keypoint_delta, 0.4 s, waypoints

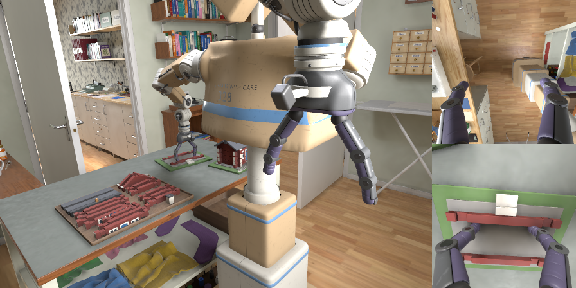R -190 544 1524, -1 100 1, -80 -1 -59, 86, tips 0 -51 146, 0 51 146. L 127 176 383, 0 100 0, -71 0 71, 126, tips 0 75 146, 0 -74 147. Base. Camera 575, -2 30 95, 100 5 0

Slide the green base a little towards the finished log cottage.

R513504482499500496508501499t500501500i500498501 L500500500501500499501500499 B500500500
